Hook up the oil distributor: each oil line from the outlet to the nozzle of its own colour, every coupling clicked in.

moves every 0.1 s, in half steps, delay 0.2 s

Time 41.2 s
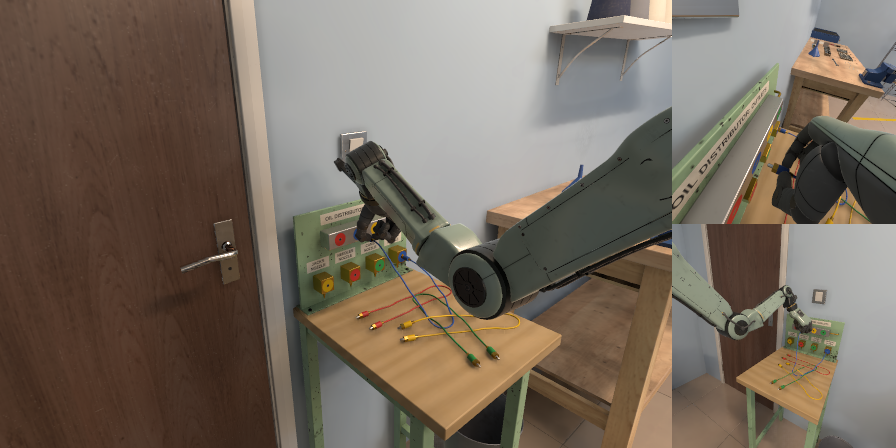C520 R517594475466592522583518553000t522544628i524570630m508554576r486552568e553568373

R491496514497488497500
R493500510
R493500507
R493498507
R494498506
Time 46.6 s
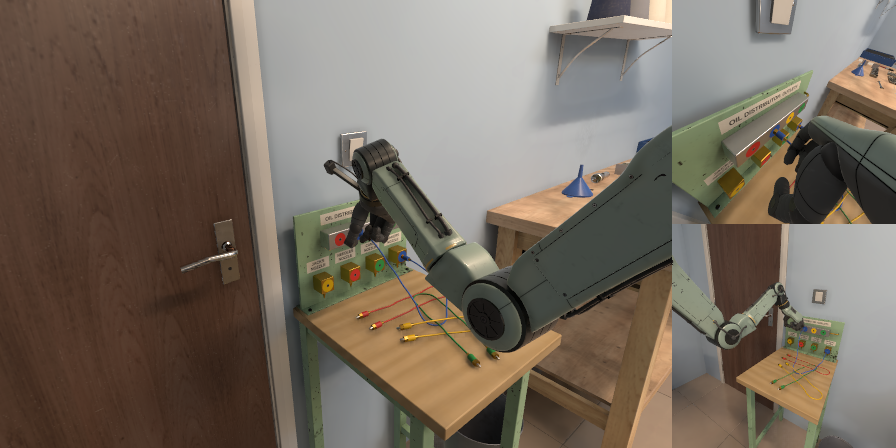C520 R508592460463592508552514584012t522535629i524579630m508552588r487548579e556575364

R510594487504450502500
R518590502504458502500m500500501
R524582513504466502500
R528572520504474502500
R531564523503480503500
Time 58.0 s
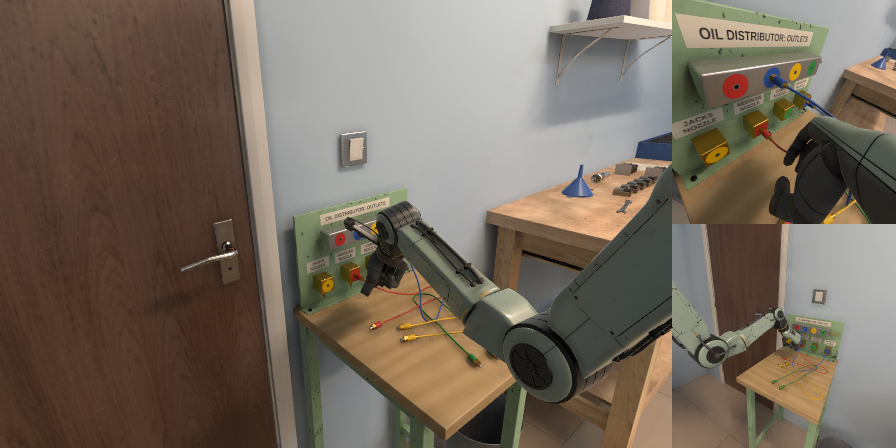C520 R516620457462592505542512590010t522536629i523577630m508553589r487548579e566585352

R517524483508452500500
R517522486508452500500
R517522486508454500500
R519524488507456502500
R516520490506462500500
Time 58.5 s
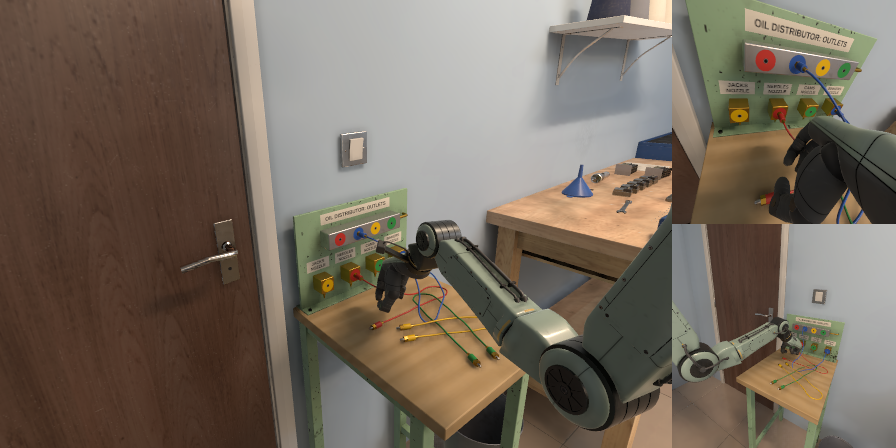C520 R521626451463593495497504600010t522536629i523577631m508553589r487548580e576589345

R511514495504472502500
R506508497504482502500
hold
R501500499
hold
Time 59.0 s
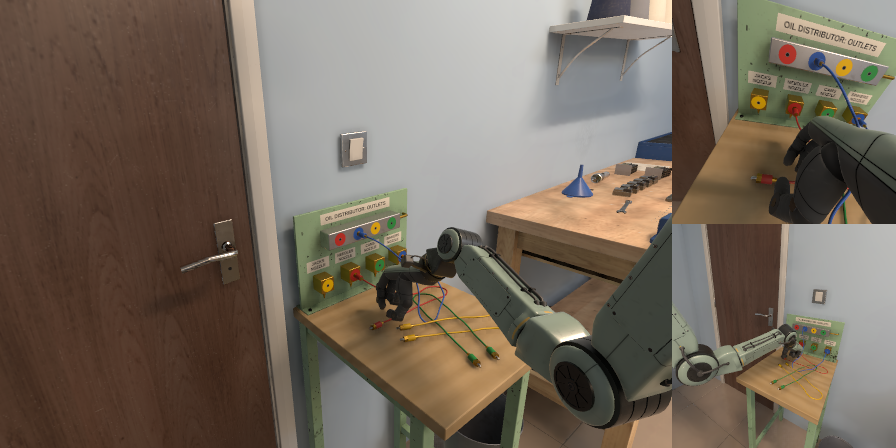C520 R524630449464593489470499595010t522536629i523577631m508553589r487548580e579589345

hold
R489510497497500500500
R478520491497498500500
R478526491499498499500
R483528494
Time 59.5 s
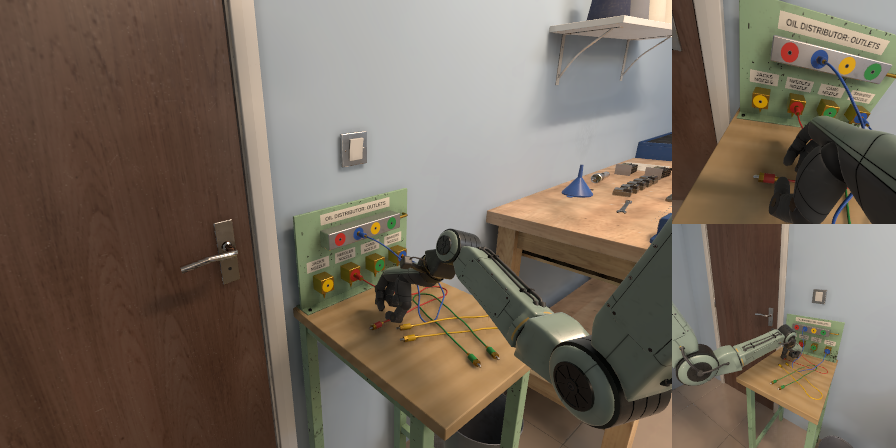C520 R523631448464593488470500595010t522536629i523577631m508553589r487548580e579589345

R490526496
R496520498
R499510499
hold
hold
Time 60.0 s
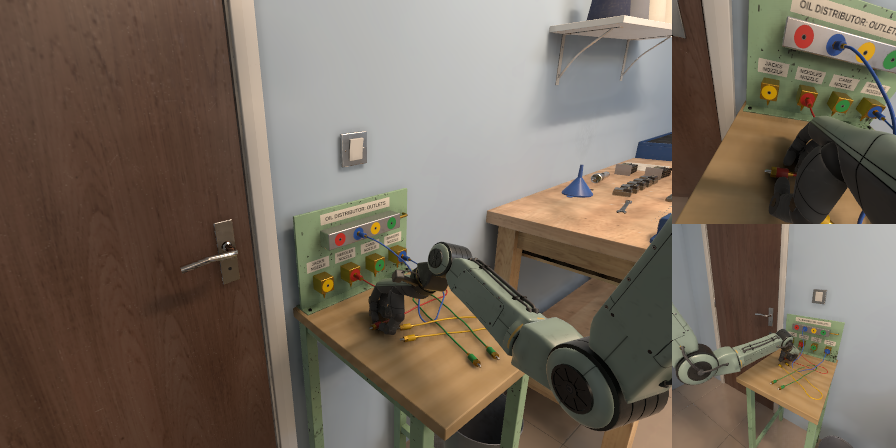C520 R519638447465593488469501595010t522536629i523577631m508553589r487548580e578589344

R500502500
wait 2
Rt500501500i500498500
Rt500504500i501495500
hold
Ri501495500
Rt500502500i500495500
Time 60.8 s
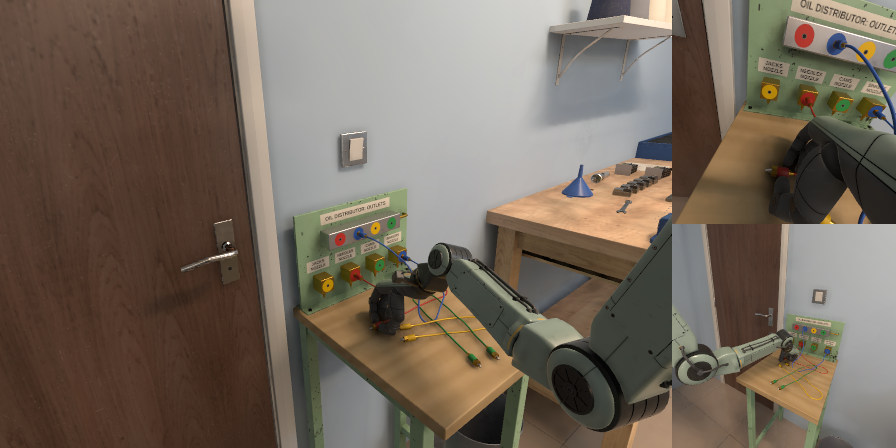C520 R519638447465593488469501595008t522537629i524575631m508553589r487548580e578589344

Ri500495500
Rt500498499i500499499
Rt500503498i501496497m500500498r500501498
Rt501508496i502492495m500500496r500500496
Rt500506497i501495497
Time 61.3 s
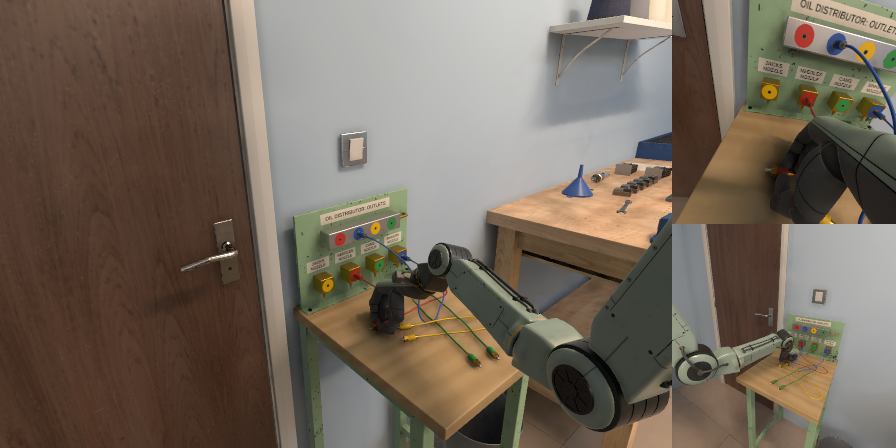C520 R519638447465593488469501595003t522539629i524569631m508553589r487548580e578589344

Rt500504499i500497500m500500496r500500496
Ri500497500m500500496r500500497
Rm500500496r500500497
Rt500505498i501495498m500500496r500501497
hold
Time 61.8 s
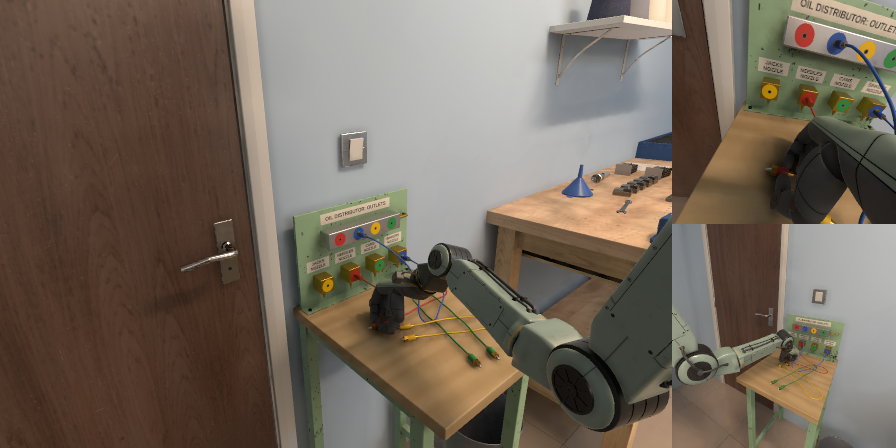C520 R519638447465593488469501595001t523540628i524568630m508553583r487549574e578589344

Rm500500497r500501497
Rm500500497r500501497
hold
Rm500501498r500501498
hold
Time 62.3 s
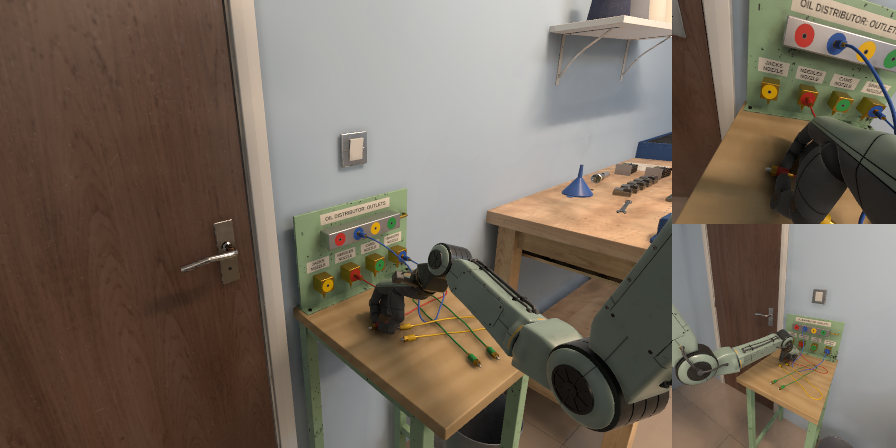C520 R519638447465593488469501595001t522540628i525568630m508553578r487550570e578589344

hold
R500476500
R499450501500502500500
R497428503500510500500t501506498i501495498r500501499
R496414504499520499500
R494404508497528500500t501507497i501494497
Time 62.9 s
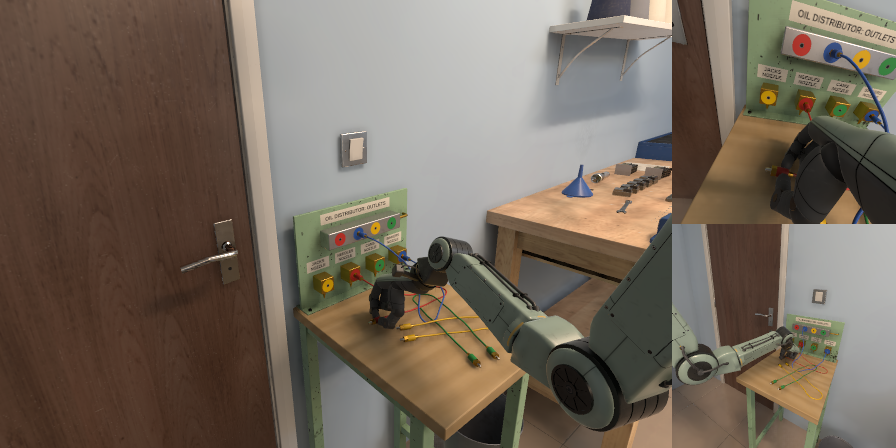C520 R519633447464593488470500595002t522540628i525568630m508554576r487551568e578589344

R493398510497532500500t500508496i501492496
R491396511497536500500t500509496
R490398513497542500500t501510495i502491495
R487410515496552498500t501511495i502490495
R484430518496560498500
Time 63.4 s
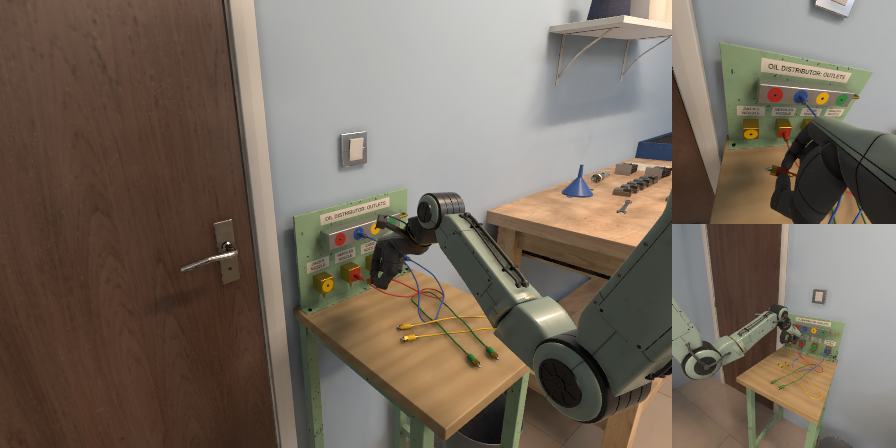C520 R518607450462593497496502600001t522540628i525567630m508554576r487552567e574588347

R483460519497564500500t501512495
R483488519496566501500
R484500518496566501500
R483500519497564500500
R475504529497558500500
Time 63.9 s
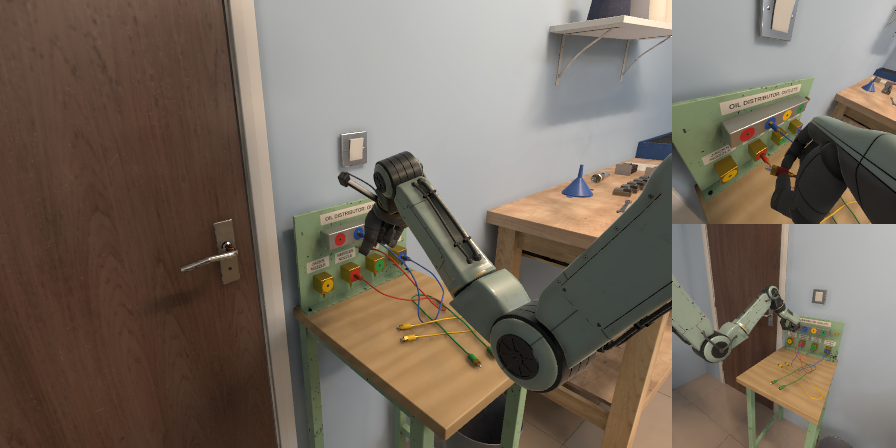C520 R514591455465592515550506586001t522541629i525567630m508554576r487552567e561582355

R468508536497548500500
R471510536499530499500
R475508532500512500500
R487504518
hold
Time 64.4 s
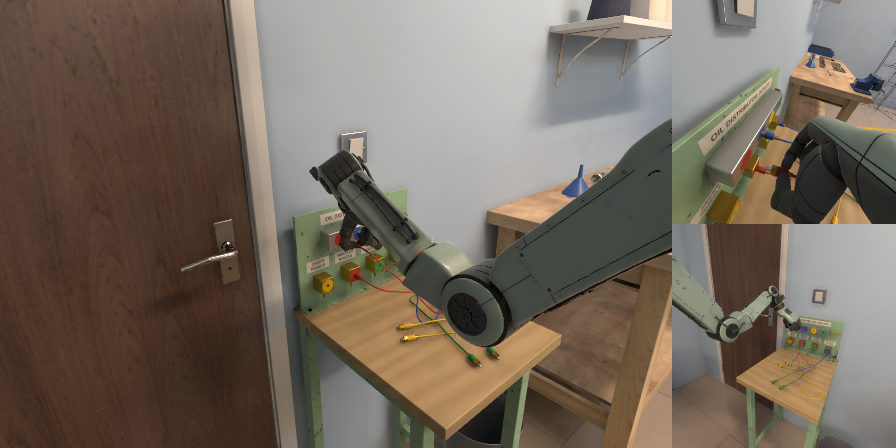C520 R507593464474593527584508553001t522541629i525567630m508554576r487552567e547571365

Rt501510495i501492496
Rt501507497i501495498m500500499
Rt501505497
Ri501496498
Rt501506497
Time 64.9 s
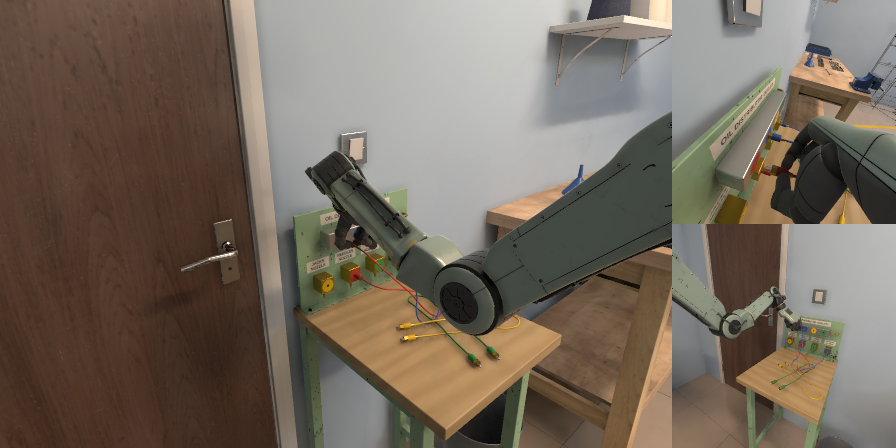C520 R506594466474593528585508553001t522541629i525567630m508554576r487552567e546569366

hold
Rt501507497i501494498m500500501
R496498507503506500500t501508496i501493497
R490496513506510500500
R490498513
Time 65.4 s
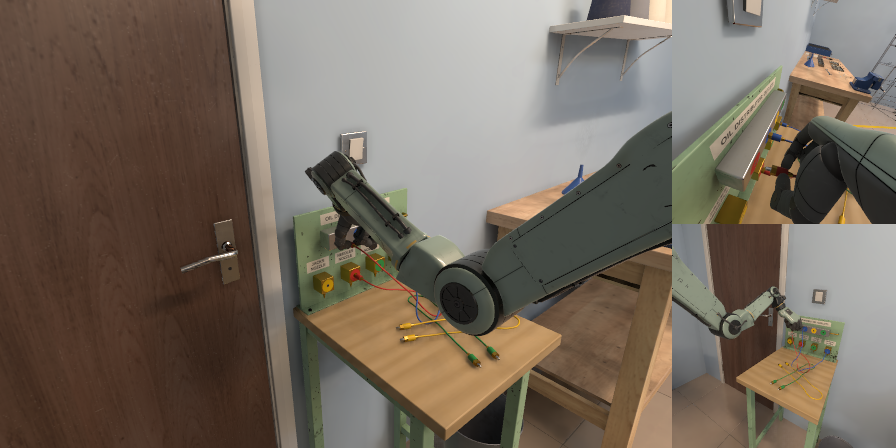C520 R506594466474592528585508552001t523540629i525567631m508554576r487552567e546569366

R490498510
R494498508500502500500
R496500507
R496500504
R497498503
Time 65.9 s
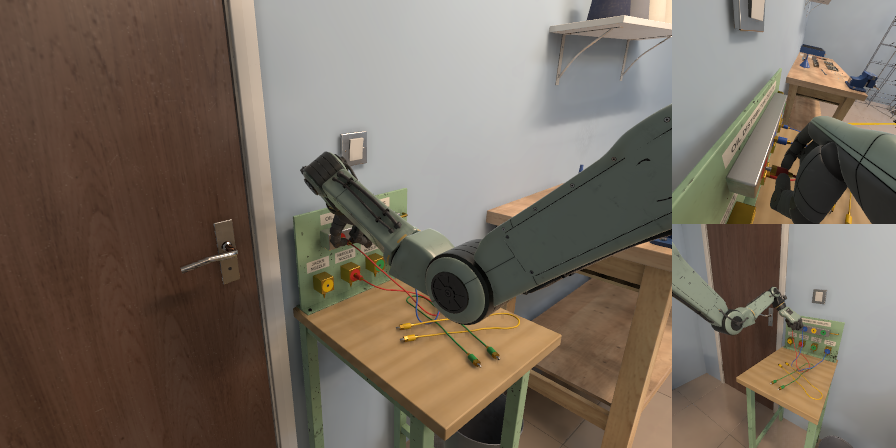C520 R504593469476592531587507548001t523540629i525567631m508554576r487552567e543566368

R497498503t501510496i501492496
Rt502512495i502490495
R496500504t502513494i502489494
R496500507t503514493i503487493
R493498507t503516492i503486492
